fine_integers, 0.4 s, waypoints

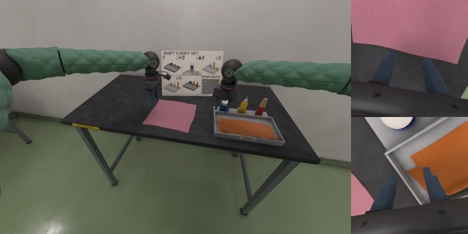R 749 -221 82, 1 0 -100, -44 -90 0, 44. L 826 147 90, 0 0 -100, -97 24 0, 43. Base. Camera 150 2 513, 77 3 -64, 3 -100 0
74935,-22107,8231,-30568,7154,-91,4407,82590,14661,9016,-19335,24757,8,4340,0,0,0

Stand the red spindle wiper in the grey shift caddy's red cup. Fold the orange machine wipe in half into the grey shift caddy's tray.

74228,-26127,8076,-31312,2558,-78,4407,82586,14640,9020,-19341,24764,-4,4339,-2,0,2
